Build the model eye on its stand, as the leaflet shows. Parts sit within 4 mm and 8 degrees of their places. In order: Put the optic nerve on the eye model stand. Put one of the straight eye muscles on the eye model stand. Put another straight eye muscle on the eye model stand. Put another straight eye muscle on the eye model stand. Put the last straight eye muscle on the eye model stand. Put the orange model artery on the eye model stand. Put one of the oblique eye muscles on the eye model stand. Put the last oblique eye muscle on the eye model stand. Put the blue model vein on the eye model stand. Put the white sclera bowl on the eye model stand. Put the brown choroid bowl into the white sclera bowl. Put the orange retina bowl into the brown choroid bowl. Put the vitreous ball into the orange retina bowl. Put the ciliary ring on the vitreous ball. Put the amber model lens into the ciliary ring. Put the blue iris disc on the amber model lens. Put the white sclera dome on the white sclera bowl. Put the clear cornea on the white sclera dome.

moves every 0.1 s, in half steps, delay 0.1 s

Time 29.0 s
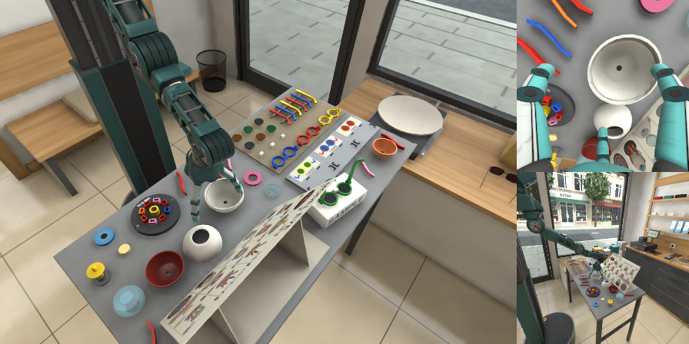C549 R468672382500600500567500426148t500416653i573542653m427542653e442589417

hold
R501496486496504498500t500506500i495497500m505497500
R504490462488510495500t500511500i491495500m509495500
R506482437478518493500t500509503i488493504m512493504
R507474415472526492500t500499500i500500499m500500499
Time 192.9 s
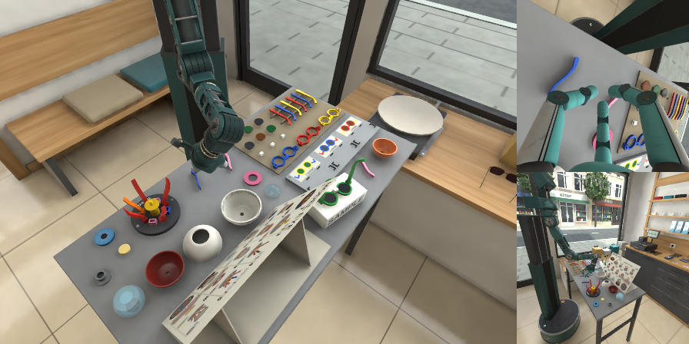C549 R472676418481576563572467562020t500482653i516509652m484509653e463614448

R549524519517482506500
R524524513508492502500
R507516506502498498500
R502506502500500498500
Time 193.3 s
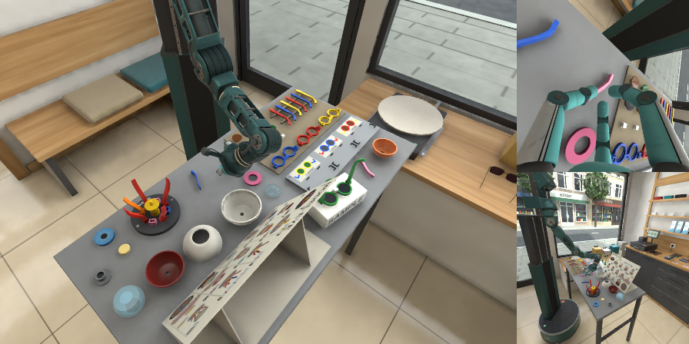C549 R479680421472569567567464565020t500482653i516509652m484509653e471609444

hold
hold
R500508500
R500518500
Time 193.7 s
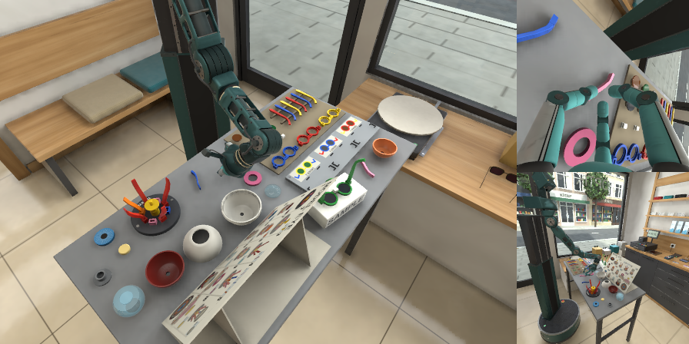C549 R479680421473569567567464565020t500482653i516509652m484509653e471609443

R500520498
R500520498
R500518500
R500514500
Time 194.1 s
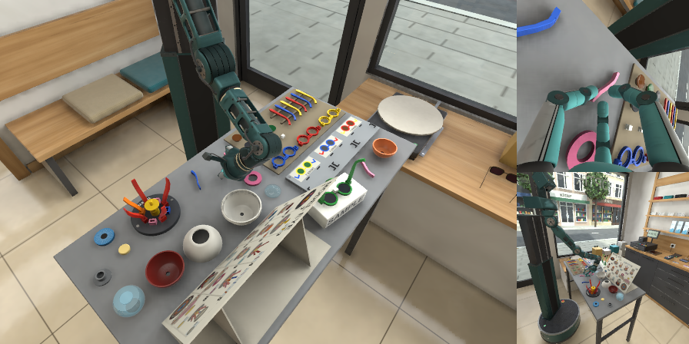C549 R479685421473569567567464565020t500482653i516509652m484509653e473606441

R500510500
R500508500t500499500
Rt500498501
Rt500497501
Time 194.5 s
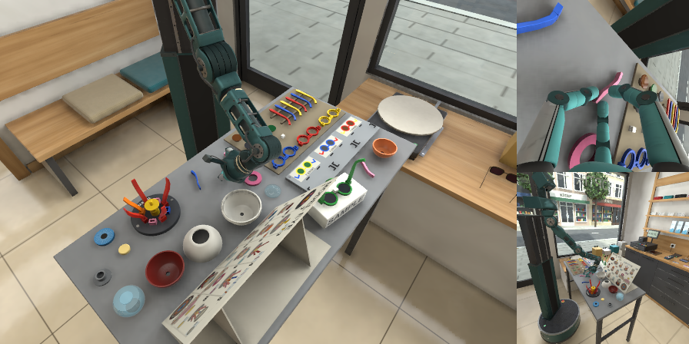C549 R479685421473569567567464565018t500484652i516509652m485509652e474605439

Rt500496501m499501500
hold
Rt500500501i498499500m501499500
Rt500502501i496498500m503498500
hold
Rt500502501i496498500m503498501
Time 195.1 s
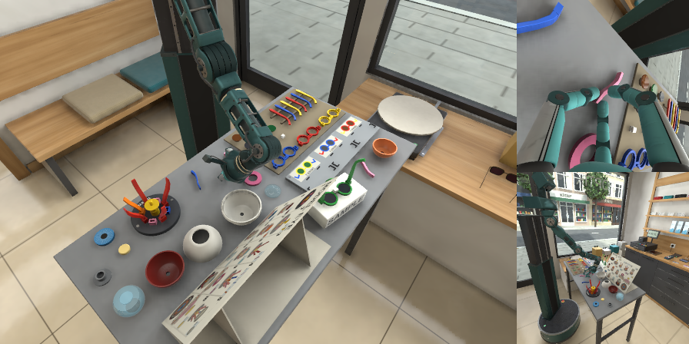C549 R479686421473569567567464565013t500486651i514508652m487507652e474605439

Rt500502501i496498500m503498501
Rt500502501i496498500m503498500
Rt500498501i496498500m500500501
Ri496497500m499500500
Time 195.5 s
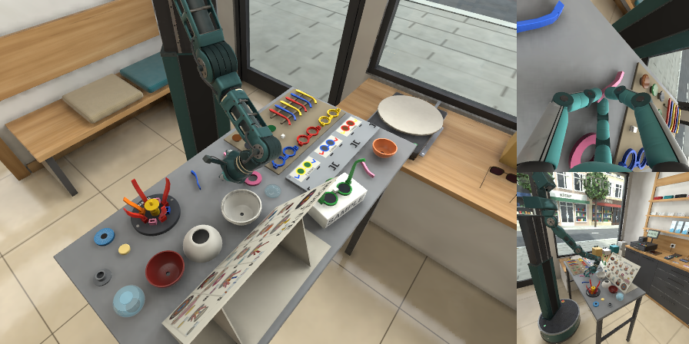C549 R479686421473570567567464565005t500489652i509505653m490506653e474605439

Ri496497500
Rt500499500i499499499m502499499
Rt500503499i495497496m506496497
Rt500505498i493496495m508495496
hold
R500494500
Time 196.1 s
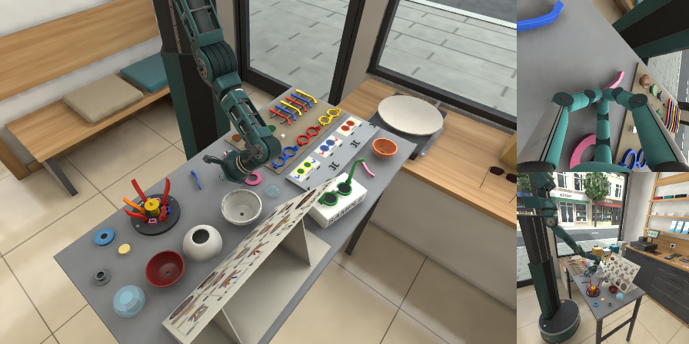C549 R479686421473569567567464565002t500489651i507504651m491505652e474605439

R500484500
R500472500t500505498m508495496
R498466502i496498498m507496496
R498476502i498499499
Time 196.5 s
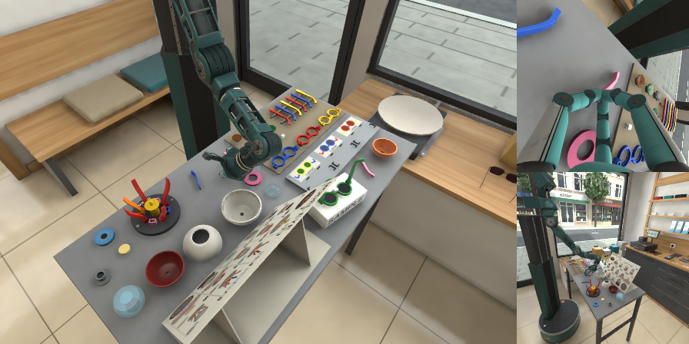C549 R479681421473570566567464565000t500489652i504502650m491505652e471609443

hold
Ri499499500m507495496
hold
hold
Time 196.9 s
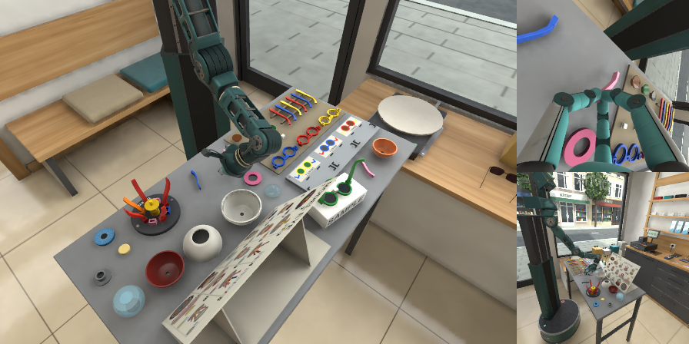C549 R479680421473569567567464565000t500490652i504502651m491505652e470609444

hold
R487492503495490505500t500506497i499499499m507495495
R470484508489482512500m507494496
R445472519485478521500i499499499m507494495
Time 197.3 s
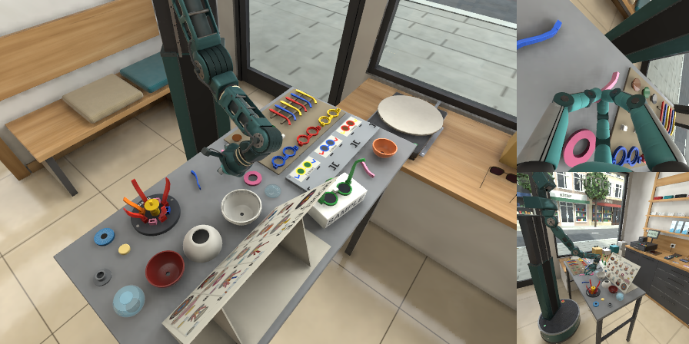C549 R476678421466571562564469570000t500490652i504503651m492505652e469612448

R427464525480476526500t500507496i498498499m508493495
R416468529480482526500t500508496i497497499m509492494
R416474527482490525500i497497498m510492493
R428484521487498522500t500508496i497497498m510492493
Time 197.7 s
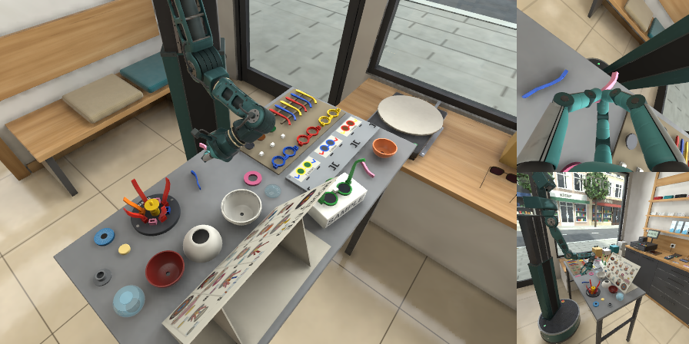C549 R457671427445570545558494581000t500490651i504502651m492505652e458620464

R446490513490502516500i498497498m510492493
R472496506t500507496i499498499m508493494
R491500502499500504500t500506497i500499500m506493496
Ri500499500m506493496
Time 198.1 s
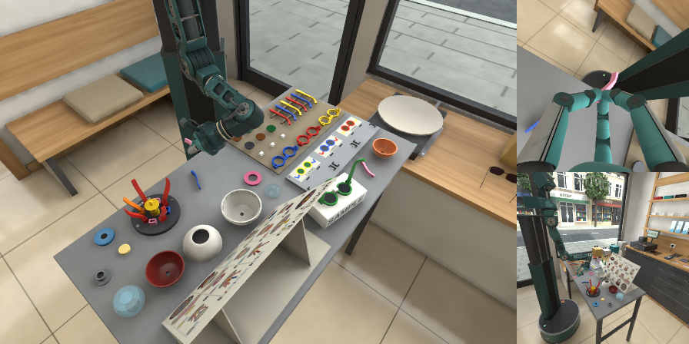C549 R451670428441568543559499581000t500490651i504502651m492505652e454621468

Ri500499500m506493496
Rm507493495 B500500501
Rm507493495 B503500506
Rm507493495 B509500516
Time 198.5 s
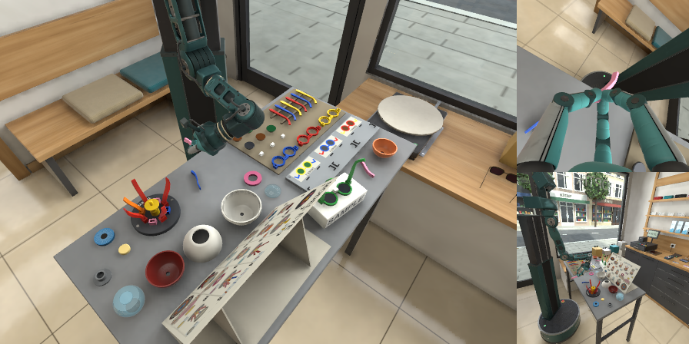C549 R453670428440568542557500582000t500490651i504502651m491505652e455621468

Rm507493495 B516500526
Rm507493495 B522500533
Rm507492495 B528501541
Rm507492495 B532501549
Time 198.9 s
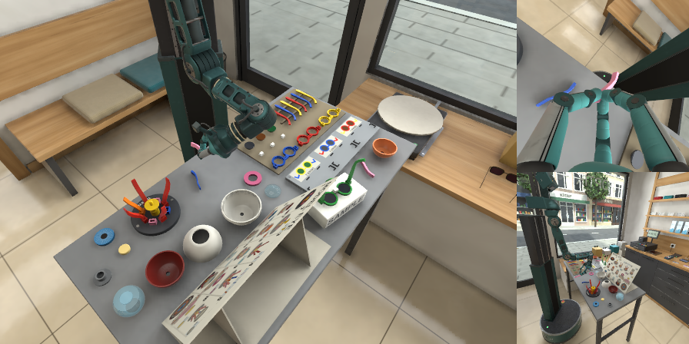C549 R465670420435568533545500589000t500490651i504502651m492505652e460621461

R503500499i500499500m507492495 B536501556
Rm507492495 B539501562
Rm507492495 B541501568
Rm507492495 B542502572
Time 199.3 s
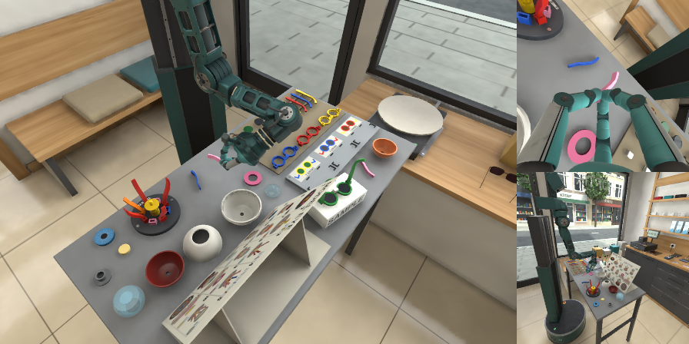C549 R482670410430568522529499596000t500490651i504503651m492505652e472621449

Rm507492495 B543502575
Rm507492495 B542502574
Rm507492495 B540502570
Rm507492495 B537501566
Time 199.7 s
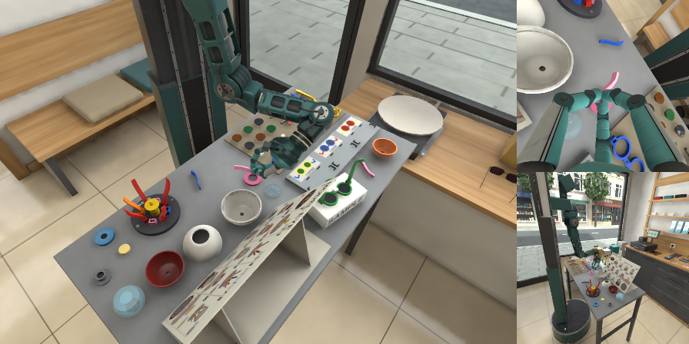C549 R508670403427568503504499600000t500490651i504503651m492505652e487621439

Rm507492495 B534501560
Rm507492495 B529501554
Rm507492495 B524500546
Rm507492495 B518500534
